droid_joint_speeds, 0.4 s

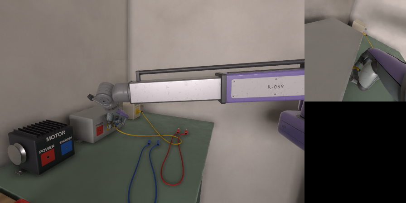R joints -1 84 285 -39 -87 117, 834 -110 36, 22 -8 -97, -31 -95 1, 0, tips 16 38 104, 19 57 103, 7 33 70, -8 29 64, -17 31 57. Torso joints 607. Base. Camera 541 627 348, 14 -96 -22, -99 -16 3

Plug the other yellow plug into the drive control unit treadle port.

[0.01, 0.00, 0.009, -0.01, 0.02, -0.02, 1.00, 0.000, 0.000, 0.000, 0.000, 0.000, 0.000, 0.000, 0.000, 0.000, 0.000, 0.000, 0.000, 0.000, 0.000, 0.000, 0.000, 0.000, 0.000, 0.000]
